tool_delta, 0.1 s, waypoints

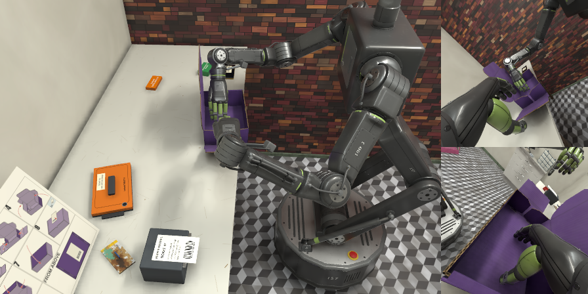R -14 888 1159, -3 100 0, 4 0 -100, 89, tips 15 -5 124, 21 99 126, 4 98 126, -13 99 121, -27 97 106. L 15 736 825, -4 89 45, 2 45 -89, 64, tips 15 -7 124, 21 -87 125, 4 -86 125, -13 -87 122, -27 -89 109. Base. Camera 1711, -2 68 73, 100 2 0

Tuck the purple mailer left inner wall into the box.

R500500514500500500499t500500500i500499500m500500500r500500500l499501499 L500500500500500500501t500500500i500500500m500500500l500500500 B500500500
